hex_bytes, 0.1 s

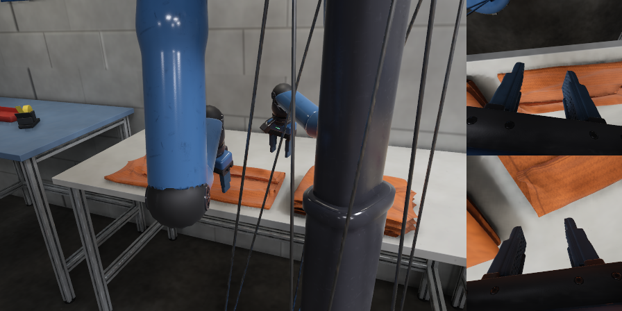R 159 479 1140, 0 98 19, -80 -11 60, 52. L -61 451 850, 4 94 34, -82 -17 55, 51. Base. Camera 599, -1 40 92, 100 3 0

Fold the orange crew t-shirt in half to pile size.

8108128358157E37BB6A57807DB8608177BE7B36BD800800800
